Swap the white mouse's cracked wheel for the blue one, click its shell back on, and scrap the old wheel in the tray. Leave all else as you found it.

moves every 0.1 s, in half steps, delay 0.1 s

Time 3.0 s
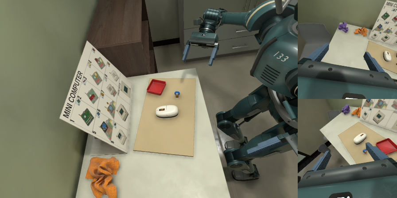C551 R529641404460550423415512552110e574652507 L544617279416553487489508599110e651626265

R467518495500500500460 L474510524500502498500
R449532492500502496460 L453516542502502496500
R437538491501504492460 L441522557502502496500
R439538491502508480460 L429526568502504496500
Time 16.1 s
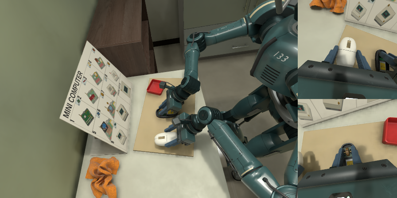C551 R484683375436577501502500600024e536646448 L489676336428569502503500600055e561636267

R499464512500502500500
R496460528500506500500
R489468559500514500500
R485482590500522500500
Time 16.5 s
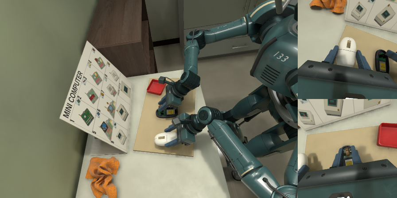C551 R484677377436577502504500600024e535643450 L489676336428569502503500600055e561636267

R485494606500526500500
R485500606500526500500
R485504604500526500500
R486510599500526500500
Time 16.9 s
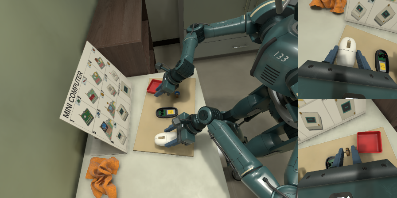C551 R480675398437577513521500598024e537642463 L489676336428569502503500600055e562636267

R489526579502524500500
R492540553502518500500
R498542526500510500500
R499534508
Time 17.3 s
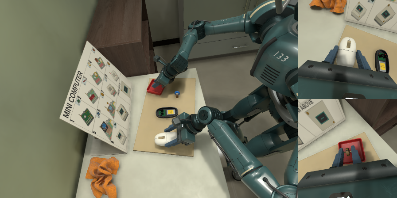C551 R478680415441577524537500593024e540644471 L489676336428569502503500600055e562636267

R500522500
R500512498502500500510
R500506498500500500506
hold
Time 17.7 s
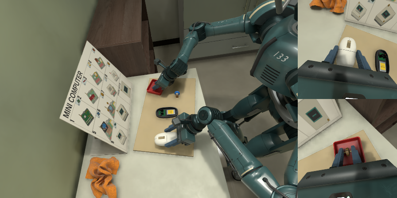C551 R477685417441577525539500592029e541647472 L489676336428569502503500600055e561636267

hold
hold
hold
hold
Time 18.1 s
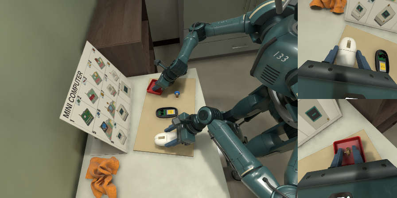C551 R477685416441577525539500592030e541647472 L489676336428569502503500600055e561636267

R500490500
R502480500500500500520
R506466498500498500500
R513456491500494498500
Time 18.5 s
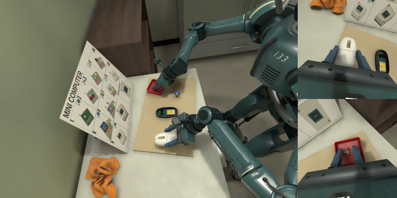C551 R478682416441577524538500592036e541646472 L489676336428569502503500600055e561636267

R534460475500488496500e494470504
R559472461500484496500e494468504
R574486452500482496500e496484500 L500500500
R576498449499482494500e493484493
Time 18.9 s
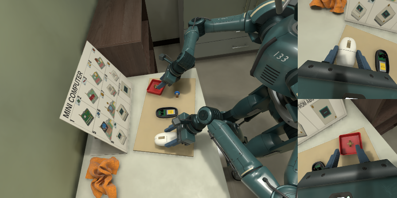C551 R487675410440578518529500596050e540641472 L489676336428569502503500600055e561636267

R568504454498484494500e493480489
R559506461498488496500e493486489
R542506472500492496500
R525504484500494496500
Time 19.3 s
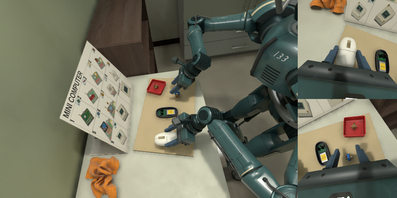C551 R502676401441580511519500598050e539637471 L489676336428569502503500600055e561636267

R511502491
hold
hold
R500500500
hold
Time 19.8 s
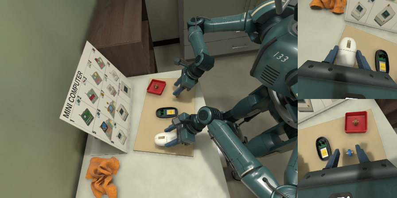C551 R504676399442581510517500599050e538638469 L489676336428569502503500600055e561636267

hold
R502514502500500500484
R504528504
R504532504500498500500
R500528502
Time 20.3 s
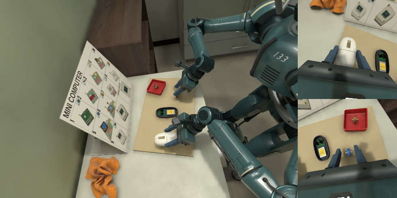C551 R504680400442581510517500599036e539639470 L489676336428569502503500600055e561636267

R500520500
R500510500
R500504500
hold
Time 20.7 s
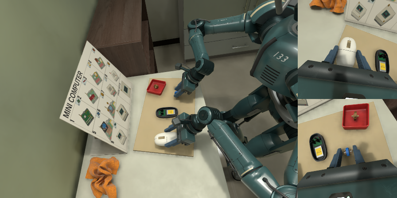C551 R504683400442581509516500599034e539642470 L489676336428569502503500600055e561636267

hold
R500500500500500500488
hold
hold
R500500500500500500496
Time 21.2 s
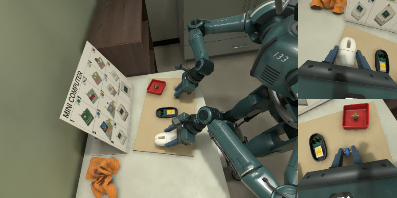C551 R504683400442581509516500599025e539642470 L489676336428569502503500600055e561636267

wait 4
R500492500
R500482500
R496466494500498502500
R487458483500496504500
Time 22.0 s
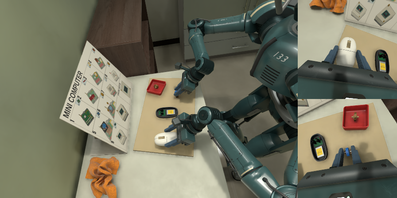C551 R504682400442581509516500599024e539641470 L489676336428569502503500600055e561636267

R469472460500492504500
R451492440500490504500
R442504429500490504500
R444508428501488506500 L500500500502502500500
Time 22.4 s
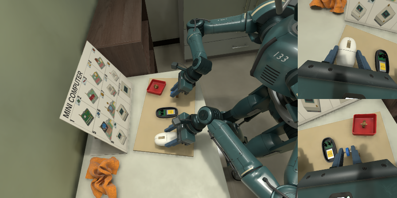C551 R498676392440580507511500599024e536638464 L489676336428569502503500600055e561636267

R448510434501488506500
R455508446500490504500 L500500500500500500500
R467506461498494504500
R480504476
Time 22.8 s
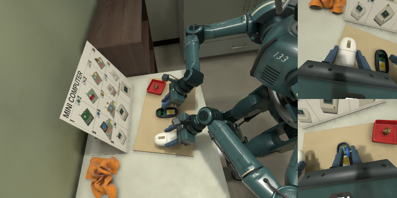C551 R487678378437578503504499600024e534638451 L489676336428569503503500600055e562636267

R491502487500498502500
hold
hold
hold
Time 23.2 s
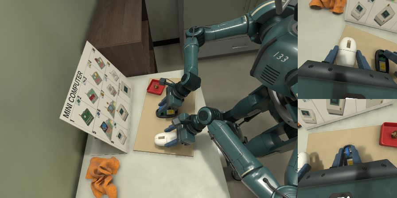C551 R484678374436577501502500600024e534638448 L489676336428569502503500600055e562636267

hold
R500514500
R500526502
R500526502
R500516500
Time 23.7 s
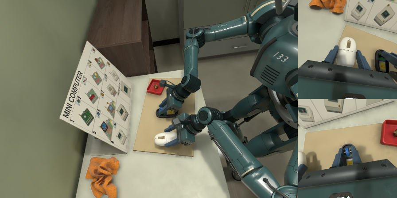C551 R484682375436577502502500600024e534639448 L489676336428569502503500600055e562636267

R500508500
R500506500500500498510
R500504500500500498507
hold
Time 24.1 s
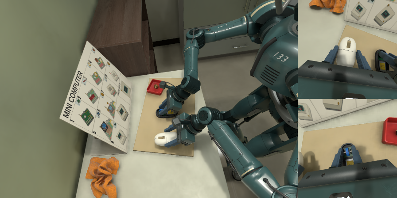C551 R484684375436577501502500600032e534641448 L489676336428569502503500600055e562636267

hold
hold
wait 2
R500490500
R500478500 L500500502
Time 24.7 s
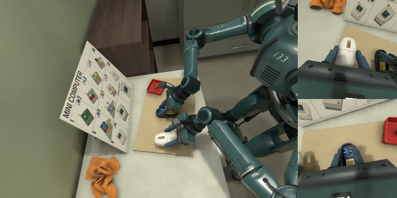C551 R484684375436577501502500600031e534641448 L489676336428569502503500600055e562636267

R501460506 L505498514
R502448518500500500540 L510498527
R508452549500500500540 L516498547
R513464579500500500540 L521498564
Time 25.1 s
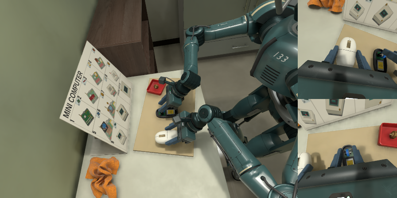C551 R484676376436577501502500600032e534637450 L490676339428569503503500600055e560636269

R514476597500500500540e518484595 L527498578e448506551
R514482599500500500532 L529496584e443506563
R515484601 L529496586500500502500e444510571
R514486599500500500500 L529498586e448512575
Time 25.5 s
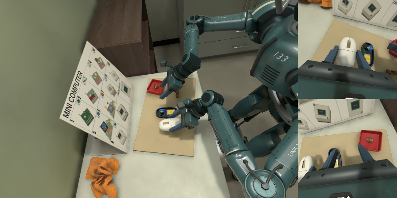C551 R487670395436577501502500600069e538634469 L496675355428569502503500600055e549638279

R513488589 L527498578
R512488575 L524498566
R508492553 L516498547
R505496534 L508498527
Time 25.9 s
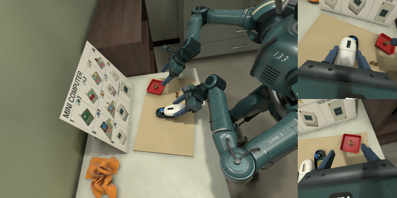C551 R490667415436577501501500600083e546632487 L501675372427569502503500600055e539641295

R501498516 L505500514
R501498506
hold
hold
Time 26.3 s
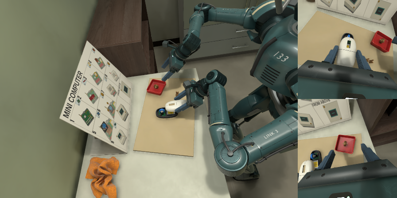C551 R491666420436577501502500600083e549632490 L503675376427569503503500600055e537641299

hold
L484502501
L464506501500500502500
L448514500
L442524501
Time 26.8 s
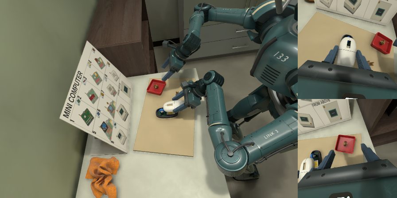C551 R491666420436577501502500600083e549632490 L499675376427568503503500600055e537641299

L458528502500500502500
L480530502
L494524501502500502507
L498516500
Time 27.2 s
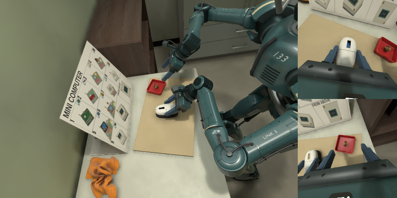C551 R491666420436577501502500600083e549632490 L490681376426568502503500600056e538644300

L500510500500500500500
L502506500
hold
L500502500500500500505
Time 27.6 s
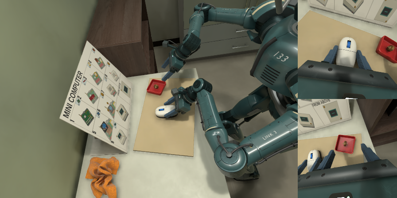C551 R491666420436577501502500600083e549632490 L490684376426567503503499600056e538645299

hold
hold
hold
hold
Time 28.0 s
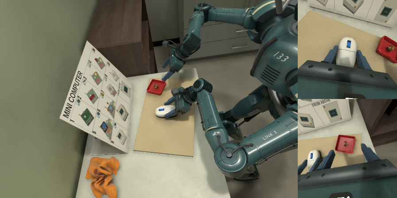C551 R491666420436577501502500600083e549632490 L490684376426567503503499600057e538645299

hold
L500502500500500498510
L500502500500500498508e498492500
L500500500
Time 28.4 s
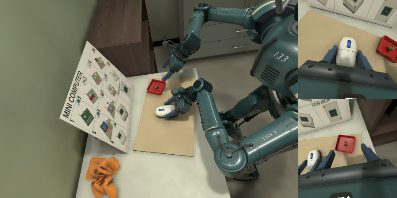C551 R491666420436577501502500600083e549632490 L490684376426568503503499600065e538645299

hold
hold
hold
L500486500
L500472500500500498460
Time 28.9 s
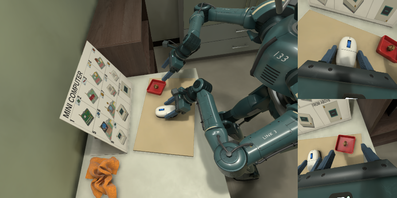C551 R491666420436577501502500600083e549632490 L490684376427568503503499600065e538644299

L498464500500500498460
L498466500498500498460
L498478500498500498464
L498494500500500498500
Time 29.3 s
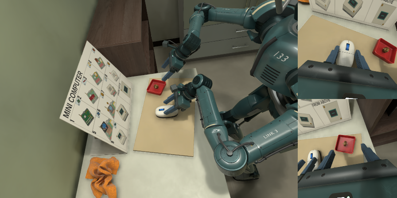C551 R491666420436577501502500600083e549632490 L490677376427569502503500600044e537641300

L498508500
L500514500
L500520500
L500524500
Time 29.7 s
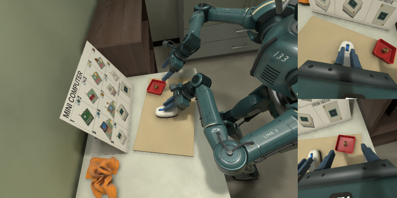C551 R491666420436577501502500600083e549632490 L490678376428569502503500600018e537641300

L500530500
L502546498
L504556498
L506562496
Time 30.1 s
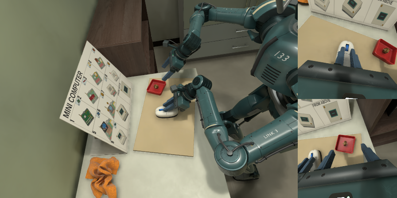C551 R491666420436577501502500600083e549632490 L489679377425566503503499600018e538643300

L508562495
hold
hold
L507546493
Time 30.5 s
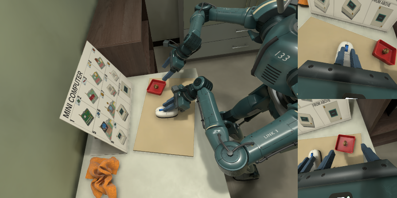C551 R491666420436577501502500600083e549632490 L489679377423564503503499600018e538644300

L507526493497500482540
L509492493499500484540e496478498
L513456493499500488540
L531422485500500496540
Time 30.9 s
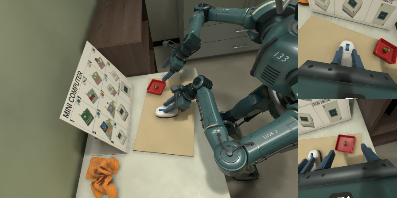C551 R491666420436577501502500600083e549632490 L490679376427568502503500600033e537642300

L554418475500500498540
L562438471500500498533
L556456473
L545470480
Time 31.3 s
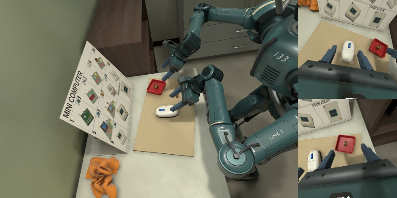C551 R491666419436577501502500600083e549632490 L499664372428570503504500600070e538635295

L531482485
L519490490
L510494495
L504498498
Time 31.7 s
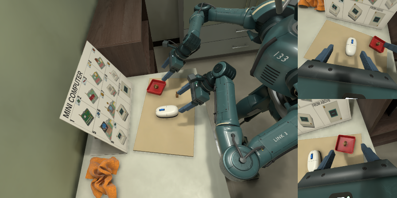C551 R491666420436577501502500600083e549632490 L507659368428570502504500600084e539633293

hold
hold
hold
hold
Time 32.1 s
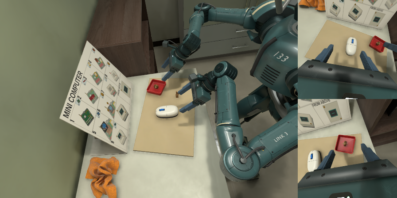C551 R491666420436577501502500600083e549632490 L507658368428570502503500600084e539632293

hold
hold
hold
hold
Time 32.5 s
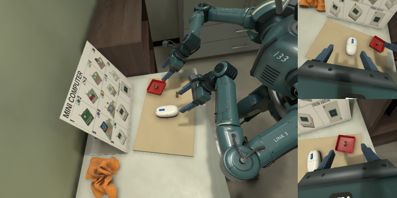C551 R491666420436577501502500600083e549632490 L507658368428570502503500600084e539632293

hold
hold
hold
hold
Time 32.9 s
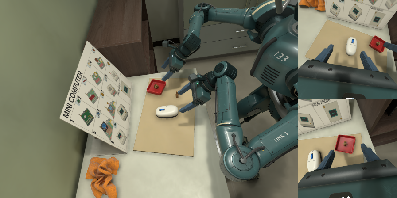C551 R491666420436577501502500600083e549632490 L507658368428570502503500600084e539632293

done
